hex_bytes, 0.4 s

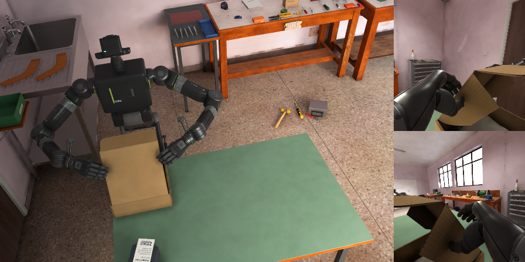R -548 1238 1099, 81 56 18, 50 -48 -72, 63, tips 14 7 124, 21 85 126, 4 85 126, -13 85 122, -28 87 109. L -280 1238 1153, -82 56 -14, 18 48 86, 13, tips 15 -39 120, 21 -67 124, 4 -66 123, -13 -67 122, -28 -69 109. Base. Camera 1499, -6 68 73, 100 8 0

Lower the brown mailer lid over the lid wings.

81174F83C7827A27197F48168027F98008008008008008008008008008008008008038D084E88979A8F2B7D8018758218067A181E8007D5809800800800800800800800800800
